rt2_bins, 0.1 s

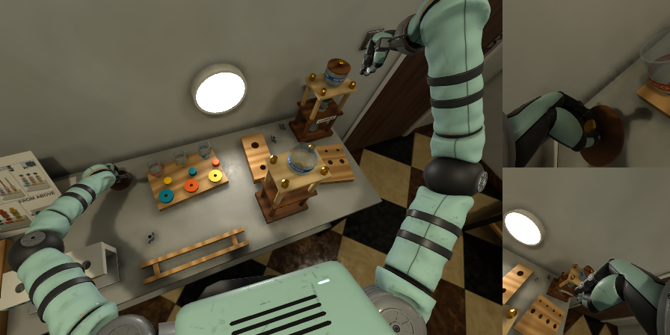R 553 -298 618, 0 0 -100, 100 -8 0, 0, tips 12 35 102, 20 40 105, 4 41 105. L 602 472 84, 0 0 -100, -91 -41 0, 15, tips 13 -22 104, 20 -50 105, 5 -50 105. Base. Camera 120 49 965, 48 -12 -87, -11 -99 7

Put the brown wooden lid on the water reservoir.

0 128 128 128 128 128 128 255 128 128 128 128 128 128 128 128 128 128 127 147 128 128 128 253 128 128 128 128 128 128 128 128 128 128 128 128
